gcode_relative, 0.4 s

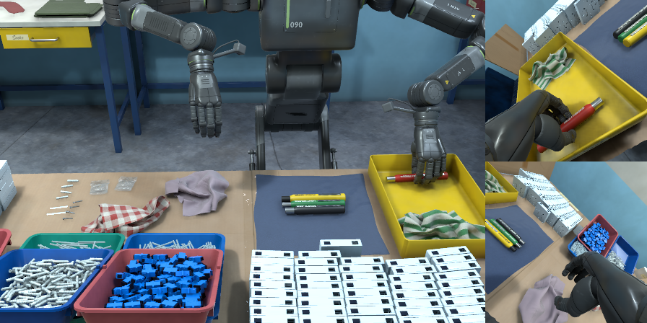R 423 -282 193, 0 0 -100, 99 16 0, 40, tips 15 20 125, 21 74 125, 4 75 125, -12 75 122, -27 77 109. L 407 267 22, -8 0 -100, -100 0 8, 21, tips 16 -28 125, 21 -64 126, 4 -65 126, -12 -65 122, -28 -67 109. Base. Camera 1562 -225 808, -85 1 -53, 2 100 -1

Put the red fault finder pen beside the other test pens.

T1 G91 G1 X0.0 Y0.0 Z0.0 A0.0 B0.0 C0.0 S39.8
T2 G91 G1 X-0.9 Y-0.2 Z-0.5 A0.0 B0.0 C0.0 S4.2
T2 M100 (thumb) 0.3 -4.8 -1.5
T2 M100 (index) 0.1 3.9 -1.0
T2 M100 (middle) 0.0 2.6 -1.1
T2 M100 (ring) 0.0 8.4 -0.9
T2 M100 (little) 0.2 8.2 0.1
